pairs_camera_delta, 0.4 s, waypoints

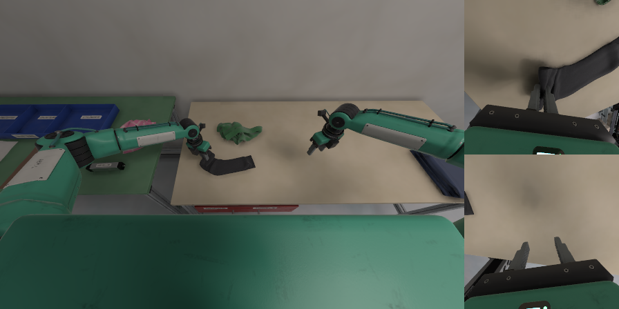R 382 -19 708, -1 53 85, 94 -29 19, 54. L -141 17 816, 21 61 77, 87 25 -43, 9. Base. Head 0 57. Camera 1547, 0 -54 -84

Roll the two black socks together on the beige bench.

R: position x=+0 y=+0 z=+0 | L: position x=+2 y=-3 z=-5 rotation rx=+4.4 ry=-9.0 rz=+4.6 grip=-1 | base forward=+0 left=+0 turn_left=+0.0 | head pan=+0.1 tilt=+0.0
